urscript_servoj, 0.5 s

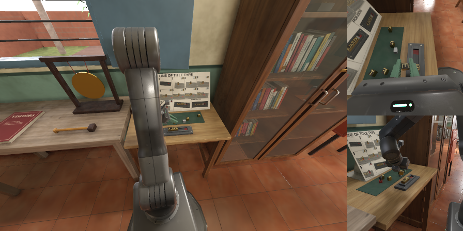R joints 5 31 99 122 -60 120, 449 -166 80, 1 -74 -68, -100 -1 0, 20. Torso joints 310. Camera -88 -21 619, 72 -18 -67, -25 -97 0
servoj([0.0945, 0.5418, 1.7347, 2.1343, -1.0513, 2.0858])
rq_move(208)
set_torso([0.310])

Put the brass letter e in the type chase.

servoj([0.1699, 0.5824, 1.7764, 2.1254, -1.0607, 2.2046])
rq_move(222)
